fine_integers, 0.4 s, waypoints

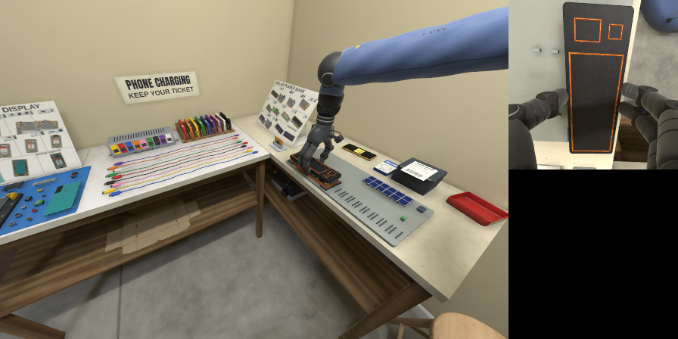R 790 25 58, -1 0 -100, -79 62 1, 71, tips 0 -46 175, 15 47 177, -15 48 178. Camera 137 31 475, 74 31 -60, 38 -92 0
78996,2545,5811,13722,-28219,-64,7126,0,-4619,17456,1517,4720,17663,-1517,4794,17771

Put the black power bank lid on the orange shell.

79111,2482,5601,13679,-28266,-261,5653,0,-2878,17106,1517,3019,17366,-1517,3547,17624
